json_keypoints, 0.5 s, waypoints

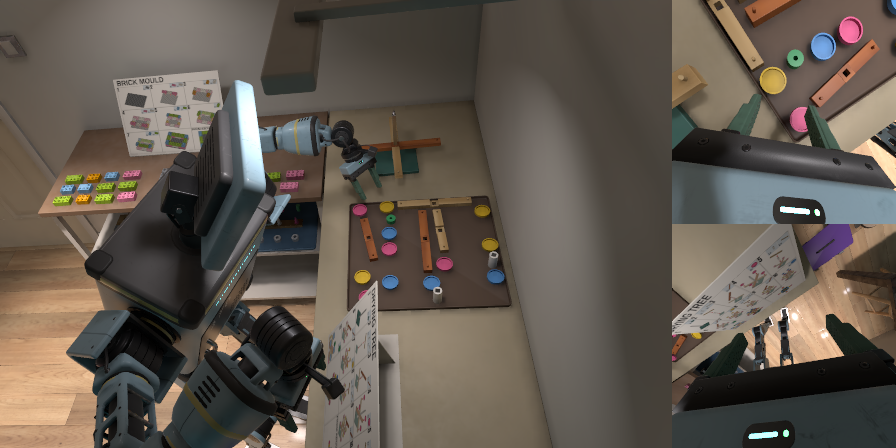R 431 -199 403, 0 0 -100, 0 -100 0, 110. L 228 593 85, 45 -19 -87, -39 -92 0, 62. Base. Camera 727 -471 1274, -35 56 -75, 91 39 -12
{"right": {"points": [430.9, -198.6, 522.8, 431.1, -133.6, 402.8, 431.0, -263.6, 402.8]}, "left": {"points": [174.9, 615.7, 190.0, 212.4, 554.8, 85.3, 244.5, 630.4, 85.0]}, "base": [0.0, 0.0, 0.000]}

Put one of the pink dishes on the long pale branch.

{"right": {"points": [431.4, -197.7, 524.0, 431.5, -132.8, 404.0, 431.4, -262.8, 404.0]}, "left": {"points": [153.9, 576.8, 189.7, 181.4, 510.1, 85.4, 225.3, 579.4, 84.9]}, "base": [-0.7, -0.2, 0.000]}
